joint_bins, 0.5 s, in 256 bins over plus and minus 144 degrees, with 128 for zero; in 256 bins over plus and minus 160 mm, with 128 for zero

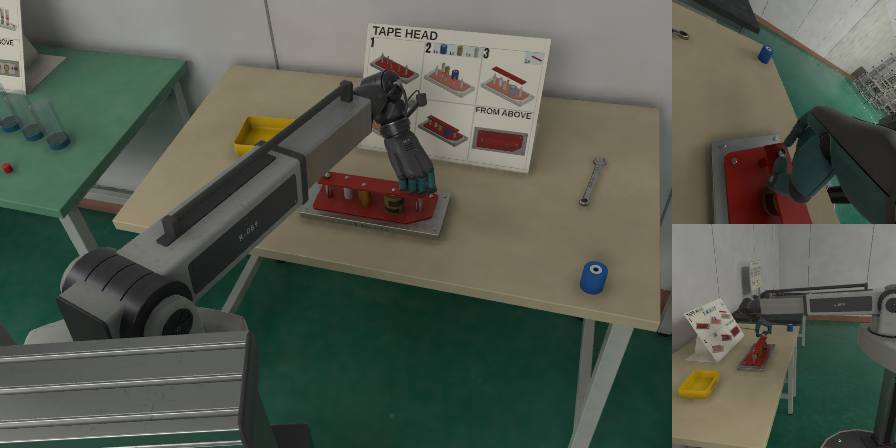R joints 33 83 209 -32 -101 120, 534 -437 86, 2 -1 -100, -89 -45 -1, 5, tips 18 30 104, 18 65 105, 6 36 87, -9 32 78, -18 32 70. Torso joints 693. Base. Camera -508 -346 1058, 70 6 -71, -1 -100 -10

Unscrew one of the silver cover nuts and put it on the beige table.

131 128 159 141 119 154 15 128 128 128 128 128 128 128 128 128 128 128 128 128 128 128 128 128 128 128
